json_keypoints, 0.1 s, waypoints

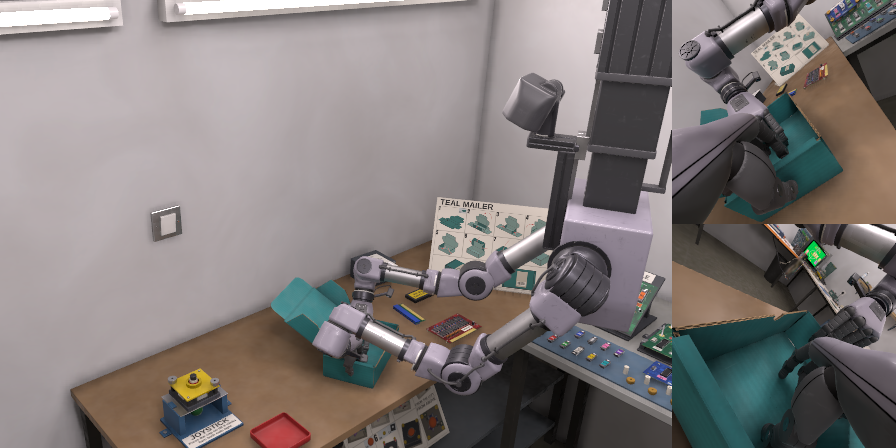R 582 -39 18, 13 7 -99, -34 94 2, 39, tips 16 8 123, 24 82 125, 5 44 73, -11 40 65, -27 38 58. L 555 97 51, 1 -20 -98, -3 98 -20, 9, tips 15 -30 123, 22 -63 125, 5 -46 63, -12 -41 61, -27 -39 55. Base. Camera 79 1488 1119, 33 -85 -40, -93 -37 2
{"right": {"points": [566.8, -47.2, 136.4, 592.2, -67.0, 17.1, 572.3, -11.3, 18.3], "thumb": [15.6, 8.5, 123.5], "index": [23.7, 81.8, 124.9], "middle": [5.0, 43.5, 72.7], "ring": [-11.3, 39.9, 65.5], "little": [-27.1, 37.8, 58.2]}, "left": {"points": [554.0, 120.5, 168.1, 554.7, 110.9, 47.6, 555.6, 82.3, 53.4], "thumb": [14.7, -30.2, 123.4], "index": [21.9, -62.6, 124.6], "middle": [5.0, -46.2, 63.5], "ring": [-11.5, -41.2, 60.8], "little": [-27.4, -38.8, 54.9]}, "base": [0.0, 0.0, 0.000]}

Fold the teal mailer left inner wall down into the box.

{"right": {"points": [561.0, -47.5, 119.8, 585.4, -66.6, 0.2, 566.2, -11.4, 1.8], "thumb": [14.6, 8.9, 124.0], "index": [23.6, 83.6, 125.1], "middle": [5.0, 43.5, 72.8], "ring": [-11.3, 39.9, 65.6], "little": [-27.1, 37.8, 58.3]}, "left": {"points": [553.2, 123.1, 172.0, 553.8, 113.3, 51.5, 554.8, 83.9, 57.6], "thumb": [14.7, -29.2, 123.4], "index": [21.9, -61.6, 123.6], "middle": [5.0, -45.5, 64.3], "ring": [-11.4, -41.1, 60.9], "little": [-27.1, -38.8, 55.2]}, "base": [-0.2, 0.1, 0.000]}
